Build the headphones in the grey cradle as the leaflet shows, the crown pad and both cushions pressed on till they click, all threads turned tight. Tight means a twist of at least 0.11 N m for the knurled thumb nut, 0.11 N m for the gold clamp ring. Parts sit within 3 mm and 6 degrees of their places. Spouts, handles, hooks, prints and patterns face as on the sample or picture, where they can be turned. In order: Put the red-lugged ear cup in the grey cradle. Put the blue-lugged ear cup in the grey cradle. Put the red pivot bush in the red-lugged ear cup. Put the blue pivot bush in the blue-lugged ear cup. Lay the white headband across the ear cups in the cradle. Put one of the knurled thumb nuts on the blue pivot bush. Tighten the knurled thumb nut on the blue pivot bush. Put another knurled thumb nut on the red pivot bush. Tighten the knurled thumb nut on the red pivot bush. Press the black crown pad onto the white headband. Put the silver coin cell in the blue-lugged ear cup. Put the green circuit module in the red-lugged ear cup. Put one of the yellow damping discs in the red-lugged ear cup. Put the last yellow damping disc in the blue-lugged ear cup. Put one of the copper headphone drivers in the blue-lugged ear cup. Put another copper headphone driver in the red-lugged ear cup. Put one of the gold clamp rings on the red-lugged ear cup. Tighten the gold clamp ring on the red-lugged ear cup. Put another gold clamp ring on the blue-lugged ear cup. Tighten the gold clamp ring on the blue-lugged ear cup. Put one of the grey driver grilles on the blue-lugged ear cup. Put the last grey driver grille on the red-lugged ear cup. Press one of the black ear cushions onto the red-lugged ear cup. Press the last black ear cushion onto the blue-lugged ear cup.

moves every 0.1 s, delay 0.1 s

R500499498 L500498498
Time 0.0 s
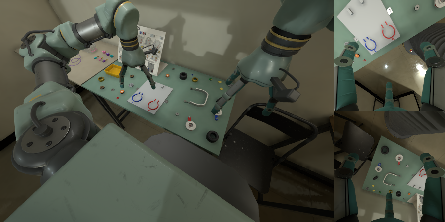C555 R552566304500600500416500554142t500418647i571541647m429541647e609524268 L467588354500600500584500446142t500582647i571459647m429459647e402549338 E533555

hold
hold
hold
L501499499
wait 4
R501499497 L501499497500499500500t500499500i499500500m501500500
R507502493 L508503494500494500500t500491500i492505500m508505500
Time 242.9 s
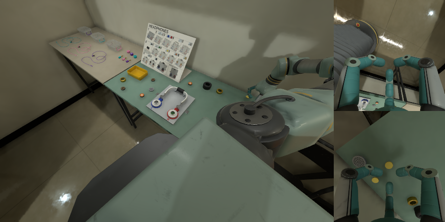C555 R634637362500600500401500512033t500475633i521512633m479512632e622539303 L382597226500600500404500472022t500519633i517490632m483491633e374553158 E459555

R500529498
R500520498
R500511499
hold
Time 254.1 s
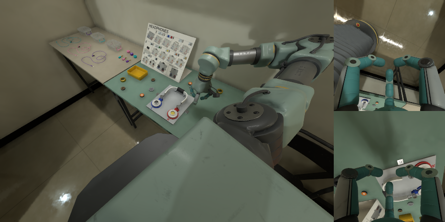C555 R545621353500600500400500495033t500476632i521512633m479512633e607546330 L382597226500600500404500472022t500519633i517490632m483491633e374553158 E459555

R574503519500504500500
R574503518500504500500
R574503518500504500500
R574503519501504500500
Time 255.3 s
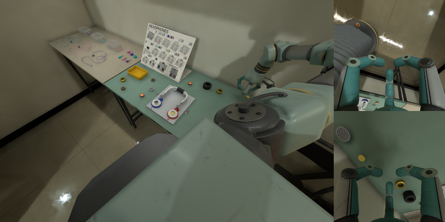C555 R620625373499600500400499509033t500476632i521512633m479512633e619535309 L382597226500600500404500472022t500519633i517490632m483491633e374553158 E459555

R545501510
R531499507500502499500
R521499503
R511499502
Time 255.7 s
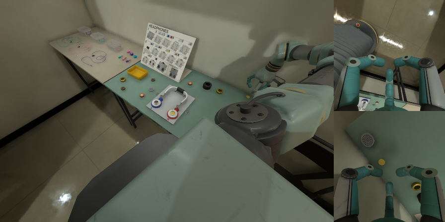C555 R634626377499600500401499511033t500476632i521512633m479512633e617540314 L382597226500600500404500472022t500519633i517490632m483491633e374553158 E459555

hold
R501498499
hold
hold
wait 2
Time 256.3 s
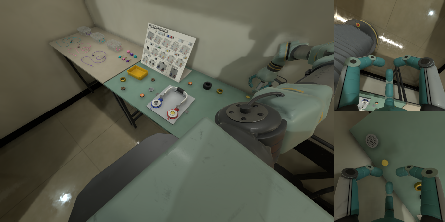C555 R636626377500600500401500512033t500476632i521512633m479512633e617540315 L382597226500600500404500472022t500519633i517490632m483491633e374553158 E459555

hold
hold
hold
R500498498
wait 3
R501507500501500500500t500498501i502501500m498501500
R502516501
R504529504502500499500
R505538505t500499500
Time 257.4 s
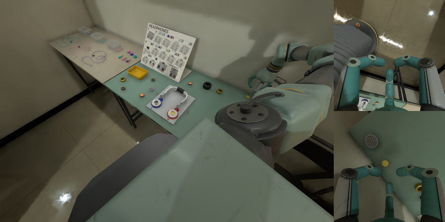C555 R637628377500600501401500512035t500474633i522512633m478513633e616541316 L382597226500600500404500472022t500519633i517490632m483491633e374553158 E459555

R505541504502501499500
R503538503
R502530501
R501521500
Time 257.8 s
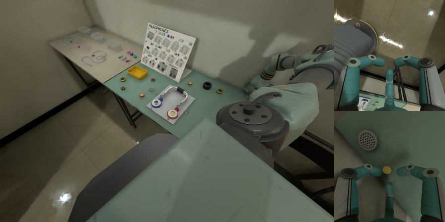C555 R638642379501600502401500513037t500474633i523513633m477513633e613548321 L382597226500600500404500472022t500519633i517490632m483491633e374553158 E459555

R501511499
hold
hold
hold
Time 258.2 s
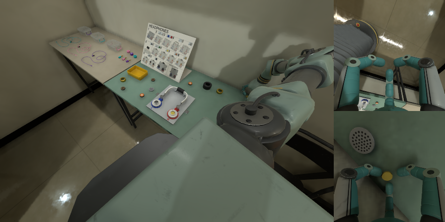C555 R639647380501600503401500513037t500474633i523513632m477513633e612551325 L382597226500600500404500472022t500519633i517490632m483491633e374553158 E459555

Ri500501501
Rt500504500i497499501m504498500
Rt500505500i496498501
Rm504497500
Rt500503500i496498501m504497500
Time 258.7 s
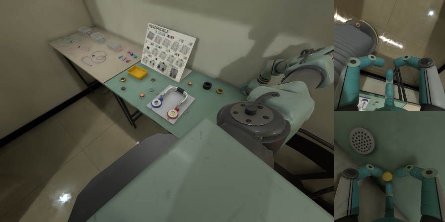C555 R639647380501600503401501513030t500477632i520512632m480512633e612551325 L382597226500600500404500472022t500519633i517490632m483491633e374553158 E459555

Rt500503500i496498501m504497500
Rt500503500i496498501m504498500
R500500500t500501500i496498501m502499500
Rt500498500i496498501m499500500
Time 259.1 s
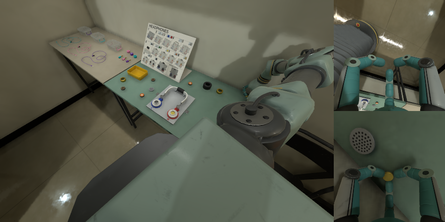C555 R639647380501600503401501513022t500480633i516510632m484510633e612551325 L382597226500600500404500472022t500519633i517490632m483491633e374553158 E459555

Ri496497500m499500500
Ri496497500
Ri496498500
Rt500502499i499500499m502499499
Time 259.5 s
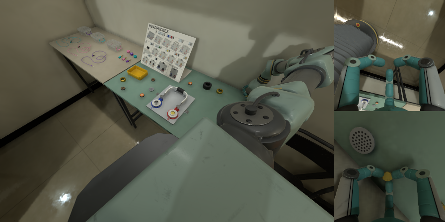C555 R639647380501600502401501513020t500478632i512507632m483509632e611551325 L382597226500600500404500472022t500519633i517490632m483491633e374553158 E459555

Rt500504498i498499498m505497497
hold
R500500499t500504499i498498499
Ri497498498
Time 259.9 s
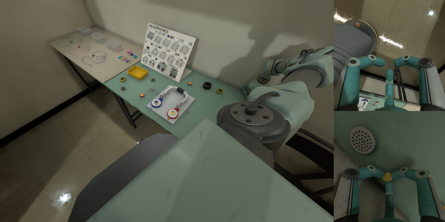C555 R639647380501600503401501513019t500479632i511507631m484509632e611551325 L382597226500600500404500472022t500519633i517490632m483491633e374553158 E459555

Rt500504499i496498498m506496497
Rt500505498i495498497
Ri495497498m507495496
R500501499
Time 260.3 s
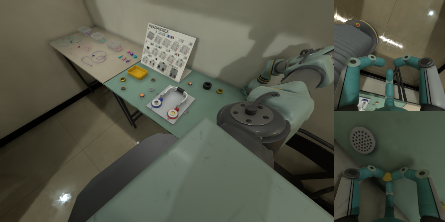C555 R639647380501600503401501513019t500480632i511507631m484510632e611552325 L382597226500600500404500472022t500519633i517490632m483491633e374553158 E459555

hold
hold
hold
R500496499
R499490498499500499500
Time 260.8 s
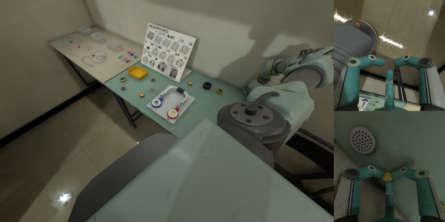C555 R639647380501600503401501513019t500480632i511506631m484510632e611552325 L382597226500600500404500472022t500519633i517490632m483491633e374553158 E459555

R498479496
R495466494
R491452492499500501500
R484444490498499502500
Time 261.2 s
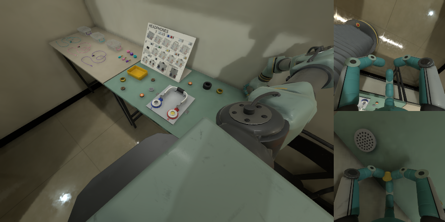C555 R638642379502600502401502513018t500480632i511506632m484510632e613548321 L382597226500600500404500472022t500519633i517490632m483491633e374553157 E459555

R472445489
R457453489e509470476
R441469490
R430484491500499500500
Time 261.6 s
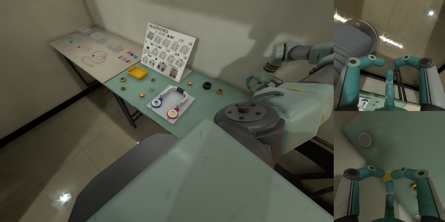C555 R630625376501600500401501512018t500480633i511506632m485509632e617537313 L382597226500600500404500472022t500519633i517490632m483491633e374553158 E459555

R424496491
R421502492
R421504492500499501500t500506496i495498496m505494496e495505512
R420505492e492511519
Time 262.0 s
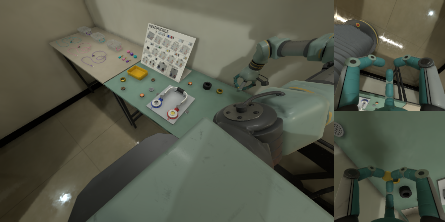C555 R605622373501600500401501511018t500480633i511506632m485509632e617532311 L382597226500600500404500472022t500519633i517490632m483491633e374553158 E459555

R421505492500499501500e491516522
R421505492
R421505492
R421505492500499500500
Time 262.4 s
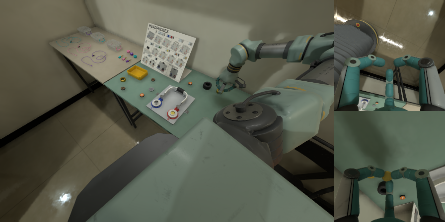C555 R578623371501600500400501510018t500480633i511506632m485509632e615536318 L382597226500600500404500472022t500519633i517490632m483491633e374553158 E459555

R421505492
R421505493500499501500i495499497m504494497
R422505493500499501500
R422505492
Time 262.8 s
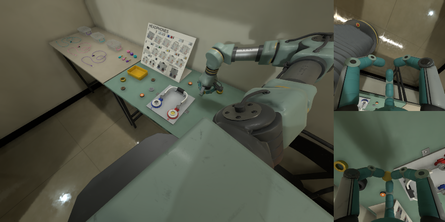C555 R551626368501600500400501509018t500480633i511506632m485509632e607546331 L382597226500600500404500472022t500519633i517490632m483491633e374553158 E459555

R421505492500499501500
R421505492t500505497i497500499m502496499
R421505493500499500500e435537538
R422504493
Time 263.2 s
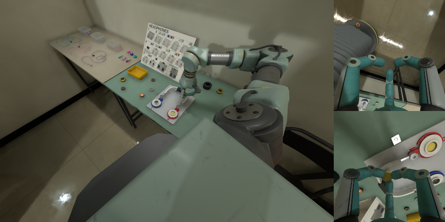C555 R524628366500600500400500508018t500480633i511507632m485509632e591561344 L382597226500600500404500472022t500519633i517490632m483491633e374553158 E459555

R423504493500499500500i498498498m502495498
R426504492
R437504493501499500500
R450503494501499500500
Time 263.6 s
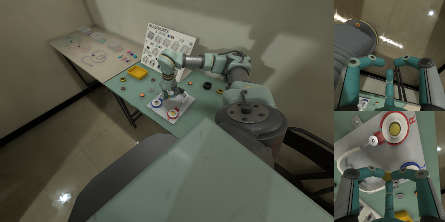C555 R498630364500600499400501507018t500480633i510507632m485509632e568571355 L382597226500600500404500472022t500519633i517490632m483491633e375553157 E459555

R466501496
R479500497
R490499499
hold
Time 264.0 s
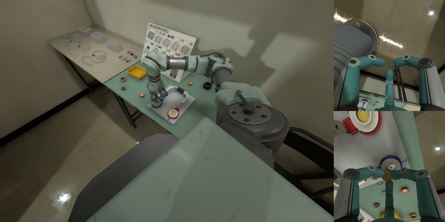C555 R484631362501600500400501506018t500480633i510507632m485509632e554574358 L382597226500600500404500472022t500519633i517490632m483491633e375553157 E459555

R500499500
hold
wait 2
Rt500506496i499498499
hold
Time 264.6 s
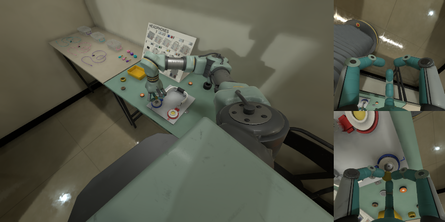C555 R482631362501600500400501506018t500480633i510507632m485509632e552575358 L382597226500600500404500472022t500519633i517490632m483491633e375553157 E459555

hold
hold
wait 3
R502499500
hold
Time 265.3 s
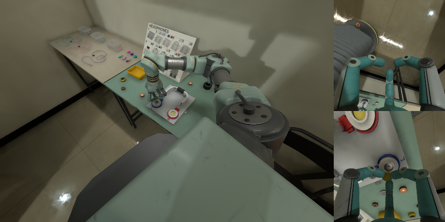C555 R482631362501600500400501506018t500480633i511506632m484509632e552575358 L382597226500600500404500472022t500519633i517490632m483491633e375553157 E459555

hold
R501499500
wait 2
R499509498
R498517497
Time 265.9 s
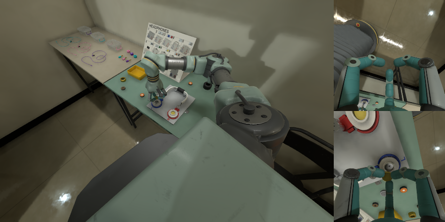C555 R483631362501600500400501506018t500480633i511506632m484509632e553575358 L382597226500600500404500472022t500519633i517490632m483491633e375553157 E459555

R499522496
R500519498
R500513499500500501500
R501508499
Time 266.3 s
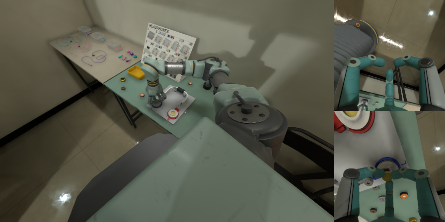C555 R482638362501600500400501506018t500480633i511506632m484509632e552578357 L382597226500600500404500472022t500519633i517490632m483491633e375553157 E459555

R501505499
R501504499
hold
hold
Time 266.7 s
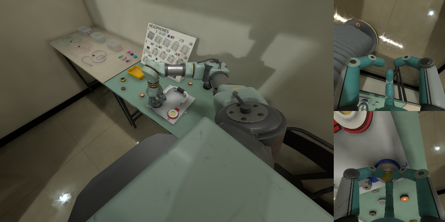C555 R482640362500600500400500506018t500480632i511506632m484509632e552580356 L382597226500600500404500472022t500519633i517490632m483491633e375553157 E459555

Ri498499499m503495498
Rt500506496i497499498m504494497
Ri496498498m505494497
Rt500505497i497499498m504495498
Rt500502499i499500499m501498499
Rt500499500i501500500m499500500
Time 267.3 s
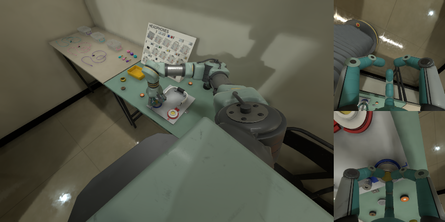C555 R482640362500600500400500506018t500480632i511506632m484509632e552580356 L382597226500600500404500472022t500519633i517490632m483491633e375553157 E459555

Rt500498500i502501500m498501500
Rt500496500i503502500m497502500
Rt500495500i504503500m496503500
R501500500t500495501i508505501m495503501
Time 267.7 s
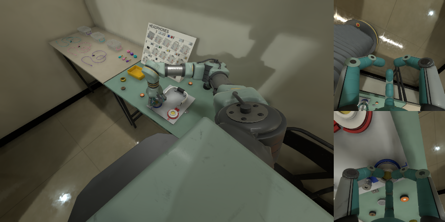C555 R482640362500600500400500506021t500478632i512507632m483509632e552580356 L382597226500600500404500472022t500519633i517490632m483491633e375553157 E459555

Rt500496501m495503501
Rt500497501i506503500m495503501
Ri503501500
Rt500498502m499500501
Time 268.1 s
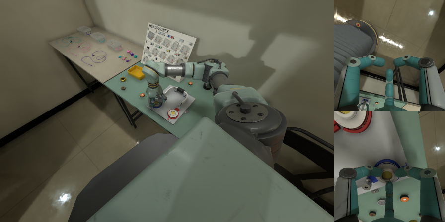C555 R482640362500600500400500506033t500474632i519512633m478512632e552580357 L382597226500600500404500472022t500519633i517490632m483491633e375553158 E459555

Rt500498502m502499500
hold
Rt500498502m502499500
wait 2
R501490500t500498502
R501479500
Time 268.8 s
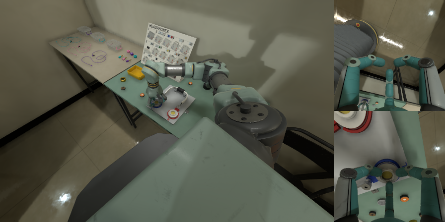C555 R482640362500600500400500506033t500474632i521512632m479512633e552580357 L382597226500600500404500472022t500519633i517490632m483491633e375553158 E459555

R501462500t500500501
R501452499t500503499
R501453499
R501463499t500503499
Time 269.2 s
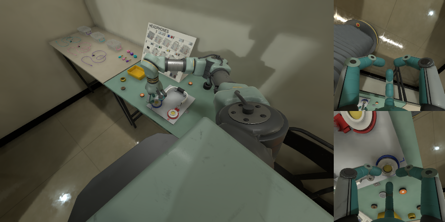C555 R482630362500600500400500506034t500473634i521512632m479512633e552575358 L382597226500600500404500472022t500519633i517490632m483491633e375553157 E459555

R501478500
hold
hold
hold
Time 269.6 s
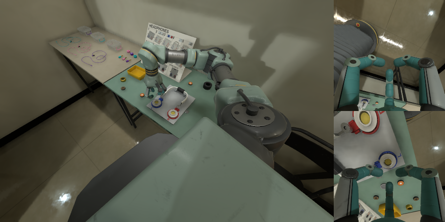C555 R482621362500600500400500506032t500476633i521512632m479512633e552570359 L382597226500600500404500472022t500519633i517490632m483491633e375553157 E459555

hold
Rt500493506i506504506m494503506
Rt500478513i521513515m479512515
Rt500456515i534520515m466520515
Rt500453508i540523508m460523508
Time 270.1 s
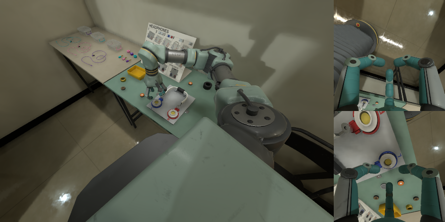C555 R482621362500600500400500506059t500463643i533519643m467519643e552570359 L382597226500600500404500472022t500519633i517490632m483491633e375553157 E459555

Rt500466501i530517501m469518501
Rt500482498i519511498m481511498
Rm492505498
Rt500497499
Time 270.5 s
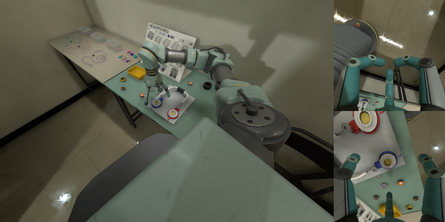C555 R482621362500600500400500506142t500420647i569540647m430540647e552570359 L382597226500600500404500472022t500519633i517490632m483491633e375553157 E459555

R500499500t500505500i497498500m503498500
R495500504500499500500t500514500i490494500m510494500
R487501510
R474502520t500509499i491495499m508495499
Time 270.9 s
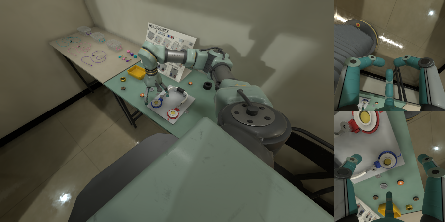C555 R481621363500600500400500506131t500428647i564537647m436537648e552570359 L382597226500600500404500472022t500519633i517490632m483491633e375553157 E459555

R464503529500499500500t500505499i491495499m508495499
R456505535t500504500i491494500m509495500
R455506536t500505500i490494500m510495500
R460505531501499500500t500506500i489494500m510494500
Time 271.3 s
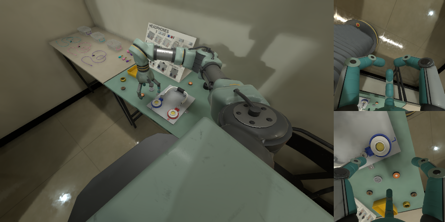C555 R469623372500600499400500504109t500436647i553531647m446531647e540570360 L382597226500600500404500472022t500519633i517490632m483491633e375553157 E459555

R469503524t500507500i490494500m510494500
R480501516t500508500i490494500m510494500
R487500510t500508500i490494500m510494500
R494499506t500508500i490494500m510494500
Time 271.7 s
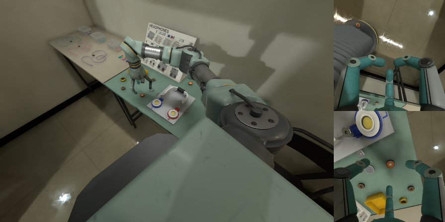C555 R458625380501600500400501504085t500444647i541524647m458524647e526569360 L383597226500600500404500472022t500519633i517490632m483491633e375553157 E459555

Rt500508500i489494500m510494500
Rt500509500i489494500m511494500
R501499499t500512500i494497500m510495500
Rt500512500i495497500m505497500
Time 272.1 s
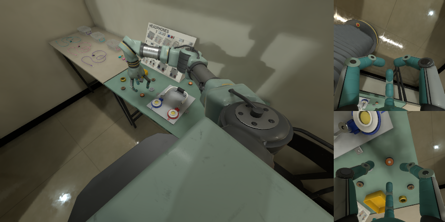C555 R457625382501600500400501504060t500455647i529517647m470517647e524568359 L383597225500600500404500472022t500519633i517490632m483491633e375553157 E459555

R501499499t500512500i497498500m503498500
Rt500502499i497498499m503498499
Rt500504499i492495498m508495498
R501499500500499500500t500502500i499500500m501500500
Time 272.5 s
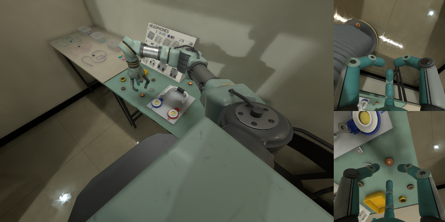C555 R457625382500600500400500504046t500465646i525514646m475514646e524569359 L383597226500600500404500472022t500519633i517490632m483491633e375553157 E459555

Rt500505499i497498499m503498499
Rt500502501i503502501m497502501
R501500499t500501500i499500500m500500499
R501506499t500502501i503502501m497502501
R501514500500501501500t500502500
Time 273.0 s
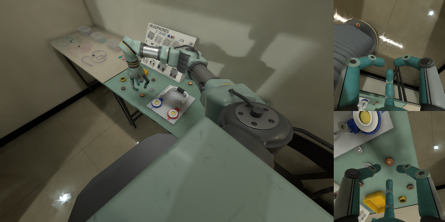C555 R457625382501600500400501503040t500469647i523513646m477513646e524568359 L383597226500600500404500472022t500519633i517490632m483491633e375553157 E459555

R501525501m498501501
R501533502
R501536501
R501533501
